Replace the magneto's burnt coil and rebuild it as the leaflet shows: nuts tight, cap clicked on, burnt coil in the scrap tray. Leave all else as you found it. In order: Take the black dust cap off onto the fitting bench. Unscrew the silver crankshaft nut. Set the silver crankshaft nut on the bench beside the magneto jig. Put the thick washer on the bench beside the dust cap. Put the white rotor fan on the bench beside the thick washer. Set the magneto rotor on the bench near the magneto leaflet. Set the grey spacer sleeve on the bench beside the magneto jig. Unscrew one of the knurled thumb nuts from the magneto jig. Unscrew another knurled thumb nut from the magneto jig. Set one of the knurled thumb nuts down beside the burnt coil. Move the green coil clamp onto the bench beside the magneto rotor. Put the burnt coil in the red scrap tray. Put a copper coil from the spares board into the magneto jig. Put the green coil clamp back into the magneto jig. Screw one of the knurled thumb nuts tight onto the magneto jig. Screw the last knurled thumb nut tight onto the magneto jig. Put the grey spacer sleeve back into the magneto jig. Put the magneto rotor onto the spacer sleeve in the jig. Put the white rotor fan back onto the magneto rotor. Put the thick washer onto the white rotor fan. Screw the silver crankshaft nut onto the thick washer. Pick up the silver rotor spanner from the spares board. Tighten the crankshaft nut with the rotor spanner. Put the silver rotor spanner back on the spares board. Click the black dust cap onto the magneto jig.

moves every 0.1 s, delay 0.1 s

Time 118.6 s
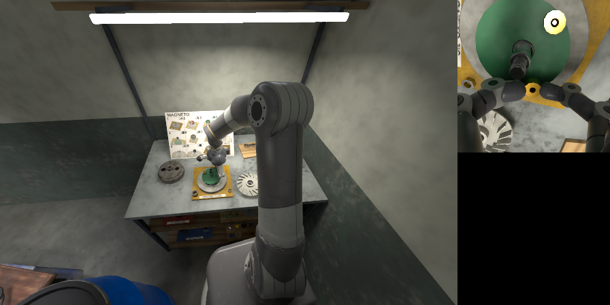C544 R486670387500600500474500597015t500478657i530610668m500517659r470609669e526538322

R500500500500481500500i500492505r500497502e508502504
R499500500500464500500i500492505m500487494r500501499
R500500500500472500500i500493504r500500499
R500500500500486500500i500496502r500499500
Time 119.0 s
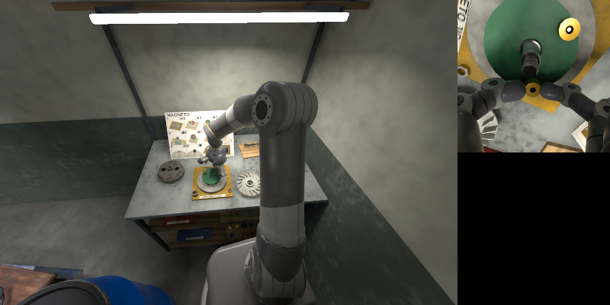C544 R486670387500600500442500581015t500479657i530601674m500517660r470606671e529539323

R499500500500483500500r500496502
R500499500500474500500i500499500r500493503
R500499500500469500500
R500498499500468500500i500498501r500494503
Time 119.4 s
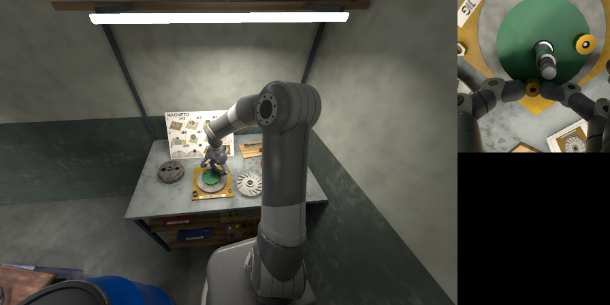C544 R486670387500600501416499555015t500479657i530598675m500517660r470599674e531539324

R500496499499473500500i500497501r500495502
R501493499499481499500
R503489498500500500500
R505486495500521500500
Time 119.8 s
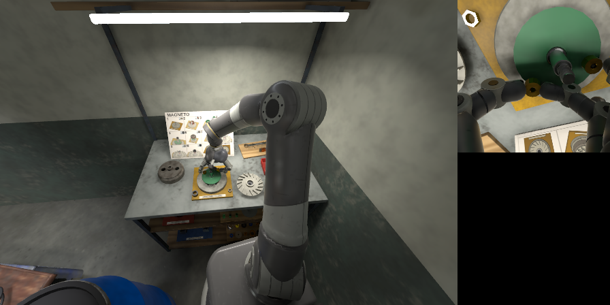C544 R487667387500600500406500533015t500479657i530595676m500517660r470594676e533538322

R508490492500535500500
R509498491500543500500
R510501491500546500500
R510501491500545500500
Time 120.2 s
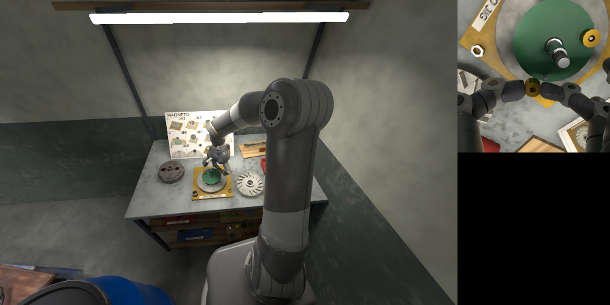C544 R491664383500600500442500582015t500479657i530595676m500517660r470594676e530535316

R510500491500545500500
R510502490500544500500
R510508491500541500500
R509515493500535500500
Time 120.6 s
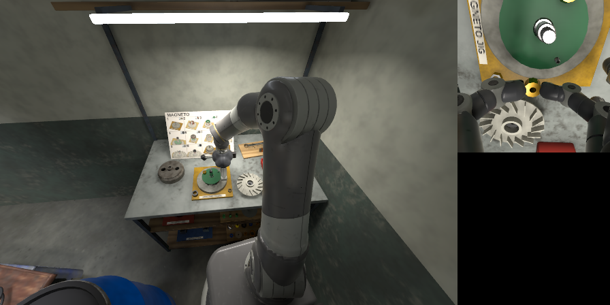C544 R495666379500600500507500600015t500479657i530595676m500517660r470594676e528532311

R505523496500521500500e500505512
R501527498
R500522500
R500513500
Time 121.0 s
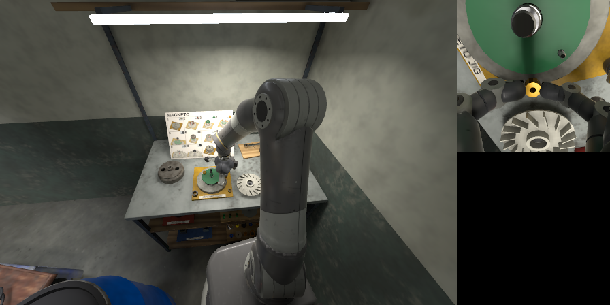C544 R496677378500600500525500597015t500479657i530595676m500517660r470594676e527536317

R500506499
hold
hold
R500500500t500504499m500493497
R500499500t500499500m500499500
